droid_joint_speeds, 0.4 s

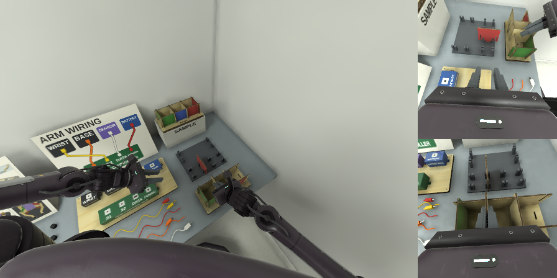R joints 6 31 -55 109 -7 -41 -149, 415 34 87, 52 49 -70, 69 -73 0, 3. L joints 74 98 -121 122 -9 6 -127, 377 282 152, 50 -52 -69, -73 -69 0, 29. Torso joints 824. Base. Head 11 50. Camera 129 17 750, 63 12 -77, 19 -98 0

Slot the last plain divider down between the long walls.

[0.01, -0.03, -0.06, -0.15, 0.08, 0.12, -0.05, 1.00, 0.00, 0.00, 0.00, 0.00, 0.00, 0.00, 0.00, 0.74, 0.000, 0.000, 0.000, 0.000, 0.00, 0.00]
